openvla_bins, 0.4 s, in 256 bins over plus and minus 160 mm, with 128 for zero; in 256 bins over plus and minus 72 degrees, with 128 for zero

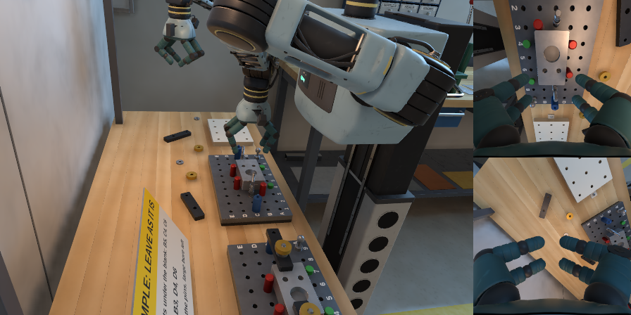R -165 -261 959, -8 86 50, 90 28 -33, 17, tips 19 -17 109, 19 17 109, -19 17 109, -19 -17 109. L 33 -27 870, -9 86 49, -98 1 -19, 64, tips 19 40 124, 19 -39 124, -19 -39 124, -19 40 124. Base. Camera 516, 9 -86 -50

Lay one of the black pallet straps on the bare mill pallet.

127 128 128 128 128 128 40 128 128 128 128 128 128 128 128 128 128 128 128 127 128 128 128 128 128 145 128 128 128 128 128 128 128 128 128 128 128 128 124 128 128
